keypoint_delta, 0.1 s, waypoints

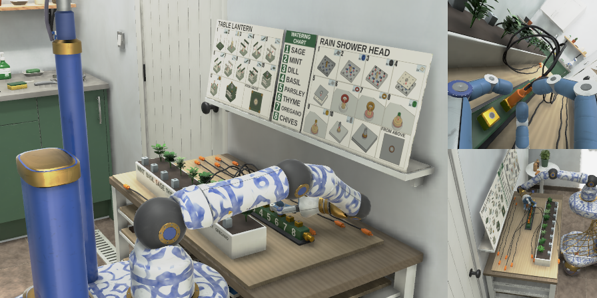R 146 681 1605, -88 10 47, 44 -19 87, 30, tips 0 -23 133, 20 12 132, -20 11 133. Base. Camera 1623, 0 31 95, 100 0 0

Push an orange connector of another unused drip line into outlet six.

R501472482513532517515540507t500500500i500500500m500500500 B500500500
